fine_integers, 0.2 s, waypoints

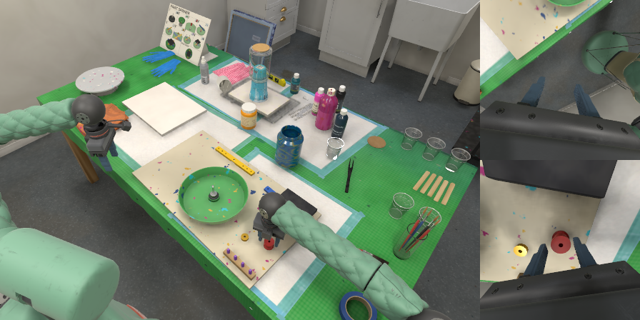R 573 -268 51, 0 -1 -100, 0 -100 1, 50. L 497 279 317, 0 0 -100, -92 -39 0, 57. Base. Camera 8 -401 1061, 64 28 -72, 40 -92 0
57338,-26787,5096,31333,39,-64,5049,49720,27930,31736,26191,-17297,63,5720,0,0,0

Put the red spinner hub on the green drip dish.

57448,-26811,3401,31367,28,-46,4954,49723,27938,31729,26193,-17298,58,5720,-1,-1,-2
